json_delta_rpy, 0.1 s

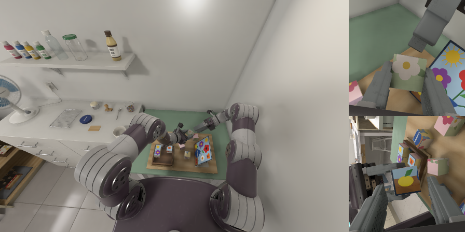R 492 -114 197, -25 83 -51, 35 -41 -84, 57. L 465 -61 179, 56 -65 -51, -76 -65 0, 41. Base. Camera 21 5 874, 65 5 -76, 8 -100 0

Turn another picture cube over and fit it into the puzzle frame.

{"right": {"position": {"x": -2.7, "y": 7.5, "z": -4.9}}, "left": {"grip": 0.37}}
